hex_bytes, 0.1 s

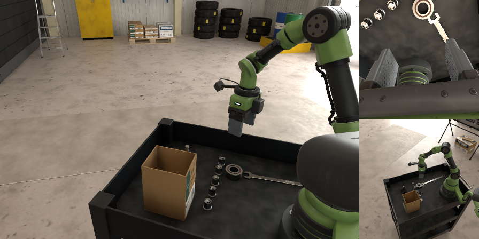R 189 369 642, 0 100 -1, 63 0 78, 73. Camera 1445, 1 48 88, 100 -2 0

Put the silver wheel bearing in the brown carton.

81881991D7F181482B392
